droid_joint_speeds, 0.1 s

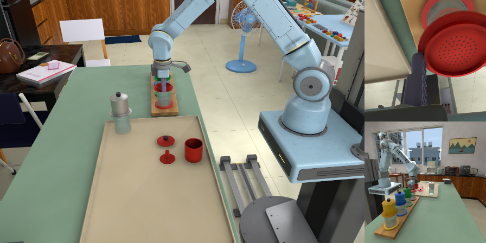R joints 36 39 20 99 -32 53 -21, 549 -197 931, 0 0 -100, -1 -100 0, 72. Torso joints 518. Base. Camera 587 825 1428, -9 -84 -54, -99 11 0

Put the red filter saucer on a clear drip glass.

[0.00, 0.00, 0.00, 0.00, 0.00, 0.00, 0.00, 0.00, 0.000, 0.000, 0.000, 0.00]
